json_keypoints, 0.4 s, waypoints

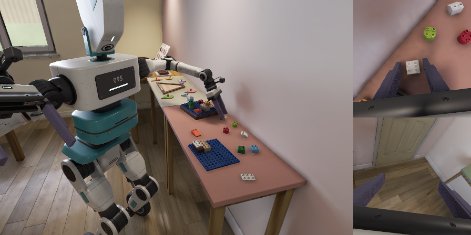R 357 -409 318, 82 -7 -56, 14 -94 31, 128. L 433 526 35, 50 3 -87, 6 -100 0, 50. Base. Camera 775 -547 554, -48 76 -44, 85 53 0
{"right": {"points": [258.6, -401.1, 385.4, 347.1, -339.4, 294.7, 367.8, -478.5, 341.0]}, "left": {"points": [372.9, 522.3, 138.9, 435.1, 491.2, 35.0, 430.8, 561.4, 35.2]}, "base": [0.0, 0.0, 0.000]}

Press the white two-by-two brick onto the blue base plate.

{"right": {"points": [258.5, -401.2, 385.4, 347.1, -339.5, 294.7, 367.7, -478.6, 341.0]}, "left": {"points": [373.7, 521.5, 127.1, 435.8, 493.4, 23.1, 431.1, 558.8, 23.2]}, "base": [0.2, 0.0, 0.000]}
